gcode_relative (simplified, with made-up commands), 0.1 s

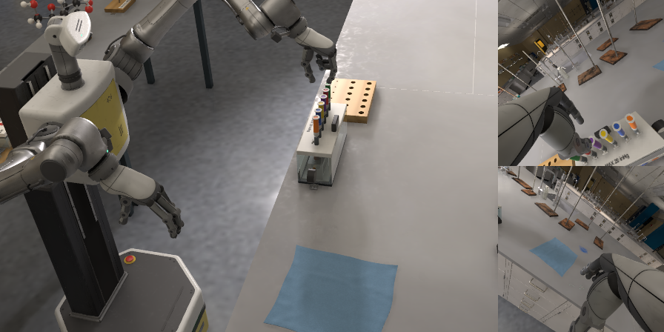R 520 -499 303, 0 0 -100, 100 0 0, 104, tips 9 -10 133, 25 112 135, 7 113 135, -11 113 131. L 747 160 277, 0 0 -100, -100 -7 0, 17, tips 15 -27 134, 16 -74 135, 7 -47 80, -11 -43 71. Base. Camera 1077 -1347 1184, -28 74 -61, 95 28 -9

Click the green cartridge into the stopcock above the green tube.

T2 G91 G1 X0.1 Y-15.1 Z-15.2 A0.1 B0.0 C0.6 S16.4
